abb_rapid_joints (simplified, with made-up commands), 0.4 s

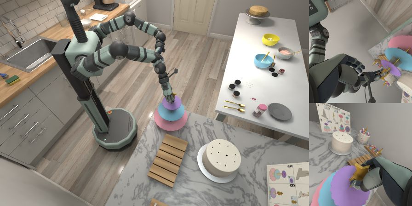R joints 125 9 24 78 64 -12 65, 615 -321 260, 36 1 -93, -3 -100 -2, 26, tips 13 19 104, 17 57 105, 3 57 105, -10 56 102. L joints 116 0 24 59 -63 -39 -126, 556 -112 358, 45 -81 -38, 90 40 19, 19, tips 13 -23 105, 18 -55 105, 4 -55 105, -11 -56 102. Torso joints 816. Base. Camera 502 -957 1024, 0 62 -79, 100 -4 -3
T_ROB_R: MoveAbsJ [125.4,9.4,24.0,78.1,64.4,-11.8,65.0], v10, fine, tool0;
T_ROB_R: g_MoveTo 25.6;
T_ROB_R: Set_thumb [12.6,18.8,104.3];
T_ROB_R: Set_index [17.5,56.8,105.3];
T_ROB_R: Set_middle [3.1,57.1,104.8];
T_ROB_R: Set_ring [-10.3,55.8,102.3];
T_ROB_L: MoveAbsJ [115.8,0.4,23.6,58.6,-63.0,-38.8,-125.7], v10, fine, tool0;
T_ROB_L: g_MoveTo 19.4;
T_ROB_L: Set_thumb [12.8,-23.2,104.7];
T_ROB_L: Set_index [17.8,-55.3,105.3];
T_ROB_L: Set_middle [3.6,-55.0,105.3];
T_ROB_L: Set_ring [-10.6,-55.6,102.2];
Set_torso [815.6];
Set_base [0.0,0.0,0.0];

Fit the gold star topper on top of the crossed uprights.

T_ROB_R: MoveAbsJ [123.7,9.0,24.1,78.0,64.0,-10.5,66.4], v30, fine, tool0;
T_ROB_R: g_MoveTo 10.9;
T_ROB_R: Set_thumb [13.6,30.8,101.3];
T_ROB_R: Set_index [17.2,50.7,104.1];
T_ROB_R: Set_middle [3.3,53.4,103.5];
T_ROB_R: Set_ring [-9.9,54.2,101.9];
T_ROB_L: MoveAbsJ [115.7,0.4,23.6,58.6,-63.0,-38.9,-125.7], v10, fine, tool0;
T_ROB_L: g_MoveTo 19.8;
T_ROB_L: Set_thumb [12.7,-23.1,104.7];
T_ROB_L: Set_index [17.8,-55.7,105.2];
T_ROB_L: Set_middle [3.6,-55.2,105.3];
T_ROB_L: Set_ring [-10.6,-56.1,102.2];
